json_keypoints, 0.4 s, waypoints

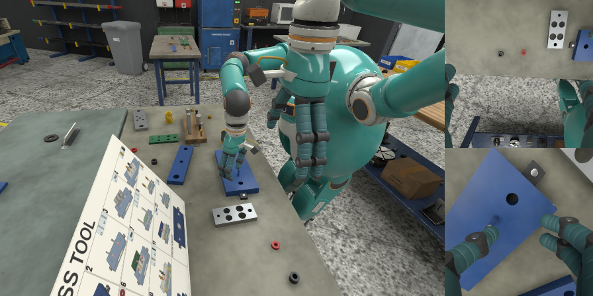R 394 189 73, -2 -2 -100, 71 70 -3, 44, tips 0 -30 146, 12 30 147, -12 30 147. L 377 443 346, 0 1 -100, 0 -100 -1, 126, tips 0 75 145, 12 -74 147, -12 -74 147. Base. Camera 552 735 553, -17 -80 -57, -98 19 3
{"right": {"points": [397.0, 191.0, 193.4, 371.6, 166.7, 74.3, 416.9, 211.3, 72.6], "thumb": [0.0, -30.4, 145.6], "index": [11.5, 30.4, 146.6], "middle": [-11.5, 30.2, 146.7]}, "left": {"points": [377.5, 442.1, 466.0, 377.2, 369.8, 345.5, 377.2, 515.9, 346.4], "thumb": [0.0, 75.1, 145.4], "index": [11.5, -74.1, 146.5], "middle": [-11.5, -74.1, 146.5]}, "base": [0.0, 0.0, 0.000]}

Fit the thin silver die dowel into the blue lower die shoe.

{"right": {"points": [398.4, 175.1, 223.2, 382.9, 159.8, 103.3, 413.7, 190.2, 103.2], "thumb": [0.0, -21.9, 146.1], "index": [11.5, 17.8, 146.7], "middle": [-11.5, 18.0, 146.7]}, "left": {"points": [377.8, 442.8, 466.9, 377.8, 370.4, 346.5, 377.8, 516.5, 347.2]}, "base": [-0.1, -0.1, 0.000]}
